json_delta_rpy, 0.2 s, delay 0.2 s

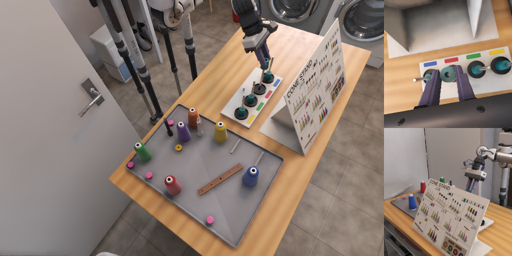R 637 159 192, 47 15 -87, 31 -95 0, 24. Base. Camera 1020 -397 820, -45 23 -86, 60 79 -11

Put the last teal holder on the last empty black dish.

{"arm": {"position": {"x": 0.1, "y": 0.0, "z": -8.8}, "grip": 0.00}}
